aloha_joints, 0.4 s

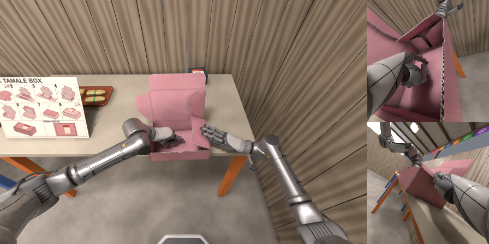R joints 10 23 -7 88 108 -64 -82, 559 -137 786, 23 72 -66, 22 62 76, 28, tips 34 116 84, 31 156 103, 5 165 111, -19 157 106. L joints 27 36 -51 108 44 -51 -1, 561 68 783, 5 -9 -99, -50 86 -11, 0, tips 27 -85 102, 31 -120 130, 5 -44 71, -11 -41 63. Torso joints 762. Base. Head 0 49. Camera 129 -1 1458, 66 0 -75, 1 -100 0
[0.470, 0.628, -0.891, 1.882, 0.764, -0.884, -0.010, 0.00, 0.027, -0.085, 0.102, 0.031, -0.120, 0.130, 0.005, -0.044, 0.071, -0.011, -0.041, 0.063, 0.166, 0.405, -0.122, 1.533, 1.877, -1.109, -1.437, 0.27, 0.034, 0.116, 0.084, 0.031, 0.156, 0.103, 0.005, 0.165, 0.111, -0.019, 0.157, 0.106, 0.762, 0.000, 0.000, 0.000, 0.006, 0.852]

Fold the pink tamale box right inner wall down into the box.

[0.489, 0.616, -0.914, 1.863, 0.759, -0.925, -0.005, 0.00, 0.027, -0.086, 0.102, 0.034, -0.111, 0.133, 0.005, -0.044, 0.070, -0.011, -0.041, 0.063, 0.168, 0.418, -0.138, 1.521, 1.838, -1.101, -1.439, 0.38, 0.029, 0.099, 0.107, 0.029, 0.148, 0.112, 0.004, 0.164, 0.112, -0.020, 0.157, 0.106, 0.761, 0.000, 0.000, 0.000, 0.006, 0.851]
